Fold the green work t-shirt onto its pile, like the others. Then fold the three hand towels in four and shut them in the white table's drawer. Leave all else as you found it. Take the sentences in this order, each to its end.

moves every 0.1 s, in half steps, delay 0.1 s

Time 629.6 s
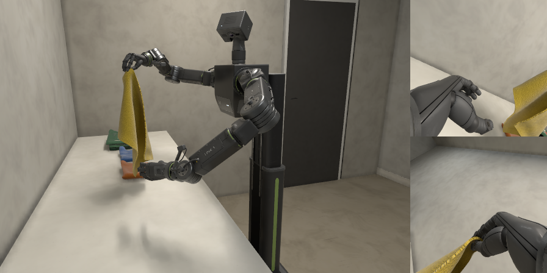C514 R415503570455570444467429438000t512533604i518544606m503541606r489538602l477540592e454512680 L448589501468517593594500533050t512492605i518429605m503429605r490429602l477426592e542537466

hold
hold
hold
hold
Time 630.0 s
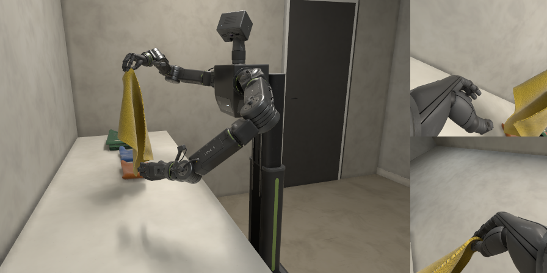C514 R415503570455570444467429438000t512533604i518544606m503541606r489538602l477540592e454512680 L448589501468517593594500533050t512492605i518429605m503429605r490429602l477426592e542537466

hold
hold
hold
hold
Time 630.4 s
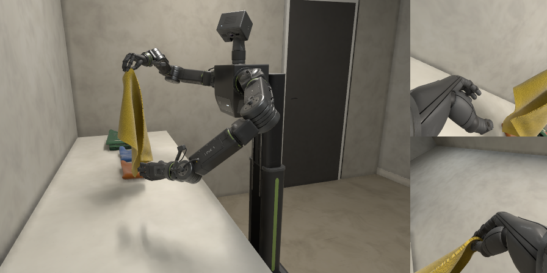C514 R415503570455570444467429438000t512533604i518544606m503541606r489538602l477540592e454512680 L448589501468517593594500533050t512492605i518429605m503429605r490429602l477426592e542537466

hold
hold
hold
hold
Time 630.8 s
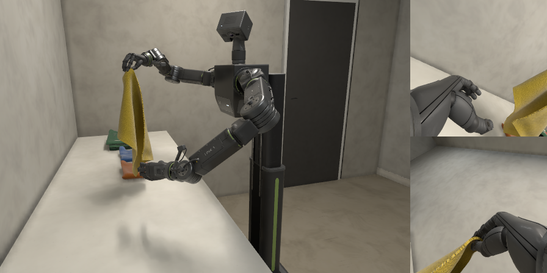C514 R415503570455570444467429438000t512533604i518544606m503541606r489538602l477540592e454512680 L448589501468517593594500533050t512492605i518429605m503429605r490429602l477426592e542537466

hold
hold
hold
hold
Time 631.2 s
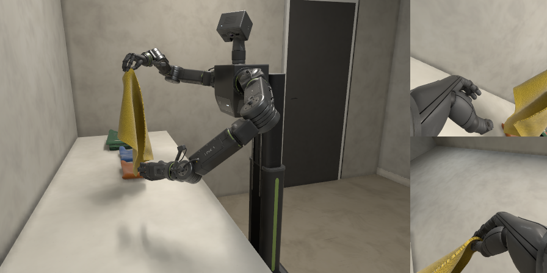C514 R415503570455570444467429438000t512533604i518544606m503541606r489538602l477540592e454512680 L448589501468517593594500533050t512492605i518429605m503429605r490429602l477426592e542537466

hold
hold
hold
hold
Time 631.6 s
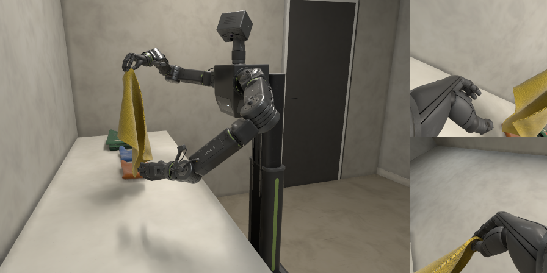C514 R415503570455570444467429438000t512533604i518544606m503541606r489538602l477540592e454512680 L448589501468517593594500533050t512492605i518429605m503429605r490429602l477426592e542537466

hold
L503498504
R502498502500498500500 L501500506
R502498502500496500500 L500500510
R501498504500494500500 L501502514500502500500l500501500
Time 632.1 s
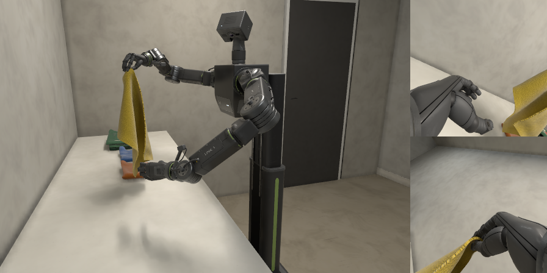C514 R415503570455570444467429438000t512533604i518544606m503541606r489538602l477540592e454512680 L448589501468517593594500533050t512492605i518429605m503429605r490429602l477426592e542537466

R501500504500492502500 L499502516
R501500504500490502500 L500502520500504500500t501499500i500501500
R503500504500488500500e505488505 L498502523m500501500
R503498504500486500500 L498502523500504500500m500501500
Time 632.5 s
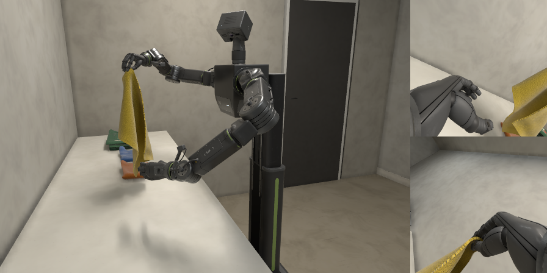C514 R415504570457570443470429436000t512533604i518544606m503541606r489538602l477540592e454512681 L448590503469517593595500532050t512492605i518429605m503429605r490429602l477428592e541538466

R503498504500486500500 L498504523
R501498504500488500500 L498504523500504500500i500501500r500501500l500501500
R501498504500488500500 L498504523
R500498502500488500500 L499502525502504500500
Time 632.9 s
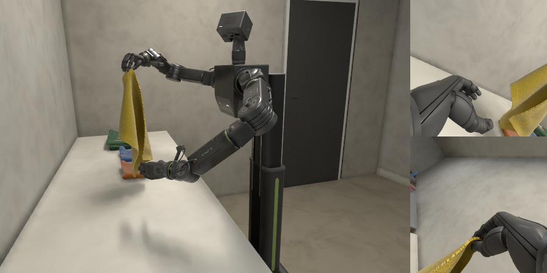C514 R415504570462570440475429434000t512533604i518544606m503541606r489538602l477540592e455510682 L448590507471517594595500530049t513491605i518430605m503430605r490429602l477428592e540539467

R502498502500486500500 L499502525
R502498502500486500500 L497502525500504500500
R501498504500488500500 L497502525500504500500m500501500
R501498504500488500500 L497502525500504500500m501500500r500501500
